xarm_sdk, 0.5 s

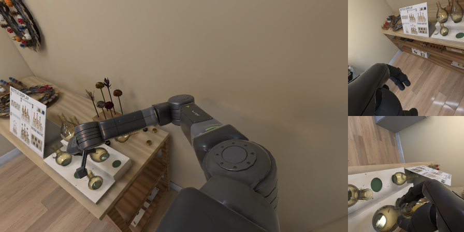R 532 -192 993, 26 -39 -88, 83 56 -1, 14, tips 15 33 124, 24 62 125, 6 62 124, -10 43 56, -22 42 51. L 422 361 1223, 0 -1 -100, -92 38 0, 44, tips 15 -17 124, 24 -77 125, 6 -76 125, -10 -40 66, -21 -39 59. Base. Head -57 40. Camera 38 -71 1489, 42 -65 -64, -84 -54 0
right.set_servo_cartesian([532.2, -191.6, 992.8, -179.6, 28.1, 123.9])
right.set_gripper_position(125)
right.move_thumb(15.3, 32.9, 123.6)
right.move_index(24.4, 61.8, 125.0)
right.move_middle(6.0, 62.2, 124.4)
right.move_ring(-10.3, 42.8, 56.2)
right.move_little(-21.9, 41.6, 50.8)
left.set_servo_cartesian([421.9, 361.4, 1223.3, -179.9, -0.3, -112.6])
left.set_gripper_position(393)
left.move_thumb(14.8, -16.9, 123.9)
left.move_index(23.5, -76.5, 125.0)
left.move_middle(6.2, -76.0, 124.8)
left.move_ring(-9.9, -40.2, 66.0)
left.move_little(-21.2, -38.6, 59.0)
base.move(0.0, 0.0, 0.0)
head.move(-57.3, 39.5)

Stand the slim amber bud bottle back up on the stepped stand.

right.set_servo_cartesian([543.6, -209.4, 1000.5, -179.7, 19.2, 123.8])
right.set_gripper_position(0)
right.move_thumb(18.6, 53.4, 116.1)
right.move_index(21.4, 49.4, 120.6)
right.move_middle(6.0, 53.2, 120.4)
right.move_ring(-10.6, 42.3, 56.0)
right.move_little(-21.4, 41.5, 51.0)
left.set_servo_cartesian([421.8, 361.2, 1223.4, -179.9, -0.3, -112.6])
left.set_gripper_position(391)
left.move_thumb(14.7, -17.0, 123.9)
left.move_middle(5.8, -75.7, 124.8)
left.move_ring(-10.1, -40.4, 65.2)
left.move_little(-20.9, -38.5, 59.0)
base.move(0.0, -0.1, 0.0)
